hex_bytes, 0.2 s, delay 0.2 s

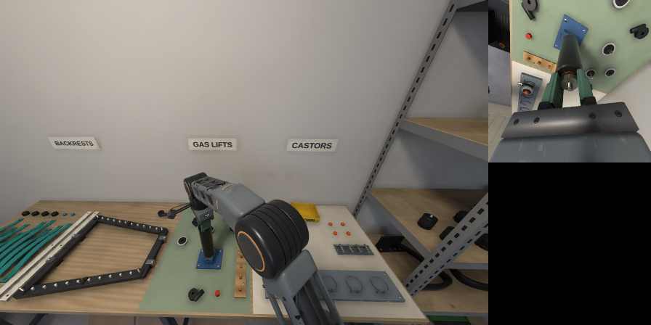R -157 522 439, 0 100 0, -57 0 82, 27. Base. Camera 766, 0 49 87, 100 0 0

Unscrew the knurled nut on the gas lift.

8008018008157FF309FEB800800800
